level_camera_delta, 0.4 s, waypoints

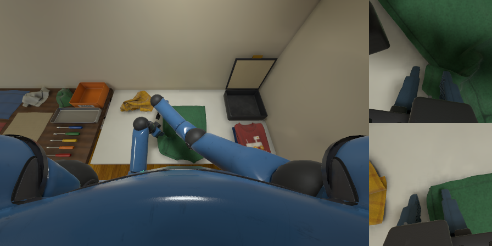R -152 753 524, 0 88 47, 100 0 0, 35. L -161 749 316, 22 95 22, 72 0 -70, 33. Base. Head 0 63. Camera 796, 0 89 45, 100 0 0

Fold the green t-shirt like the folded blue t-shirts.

R499519500500500500500 L502522500 B500500500
